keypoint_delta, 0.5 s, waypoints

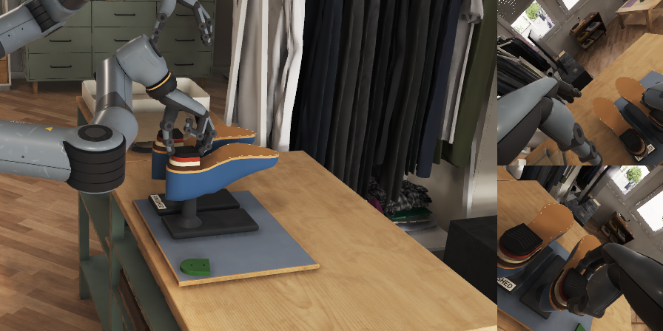R -95 524 1462, 2 100 -9, 91 2 40, 47, tips 15 15 123, 26 78 125, 6 78 125, -14 43 56. L -127 326 1614, 0 100 0, -97 0 -26, 96, tips 17 13 122, 29 -106 123, 6 -107 125, -18 -107 121. Camera 729, 3 36 93, 100 -7 0

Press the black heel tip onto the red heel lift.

R500477494476500490524500512t501486500i501514500m500515500r500499505 L499500500
